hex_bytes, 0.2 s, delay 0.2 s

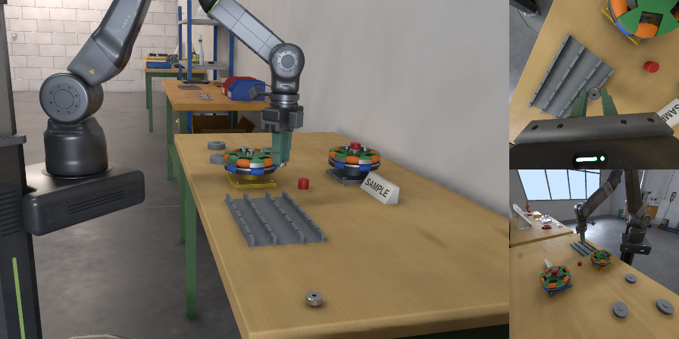R 71 269 1063, 0 100 -1, 57 1 82, 25. Base. Camera 388, 1 27 96, 100 -3 0

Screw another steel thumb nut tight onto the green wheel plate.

9469EF7CA7FA803590D52800800800
